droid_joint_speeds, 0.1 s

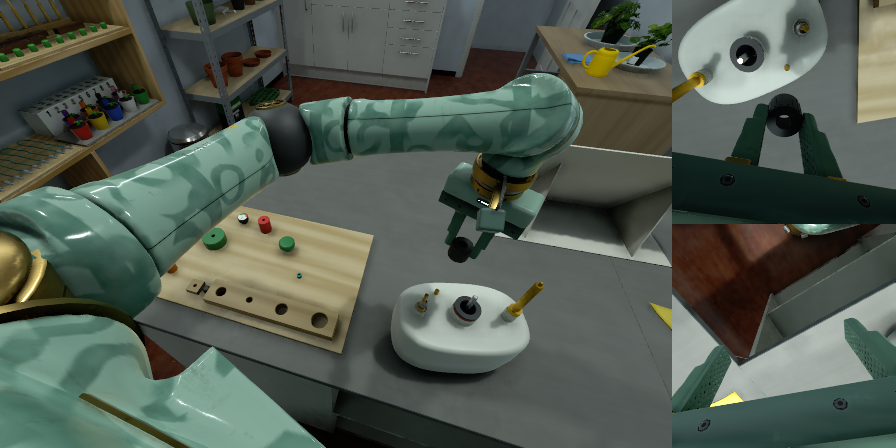R joints 87 78 -90 144 -132 104 -146, 305 -290 189, 0 0 -100, 0 100 0, 110. L joints 88 16 -75 89 125 -128 111, 494 43 240, 0 1 -100, 10 99 1, 31. Torso joints 313. Base. Head 35 47. Camera 141 45 597, 56 39 -74, 57 -82 0

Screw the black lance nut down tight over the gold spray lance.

[-0.01, 0.00, -0.01, -0.01, -0.01, -0.02, 0.00, 0.00, 0.42, -0.58, -0.17, -0.57, 0.21, 0.11, 0.64, 1.00, 0.005, 0.000, 0.000, 0.00, 0.00, 0.00]
